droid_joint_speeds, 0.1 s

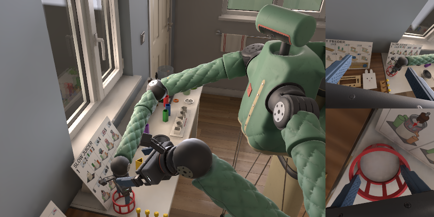R joints 68 11 -96 80 -110 76 43, 758 147 62, 0 0 -100, 50 -87 0, 82. L joints 10 74 23 115 -79 72 -5, 662 549 655, 66 -49 -57, -54 -84 10, 110. Torso joints 859. Base. Camera 614 1144 1230, -4 -83 -55, -100 4 1

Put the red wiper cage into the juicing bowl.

[0.01, 0.01, 0.01, 0.03, 0.00, 0.02, 0.02, 0.21, 0.00, 0.00, 0.01, 0.01, 0.00, 0.01, 0.00, 0.00, 0.001, 0.000, 0.000, 0.00]
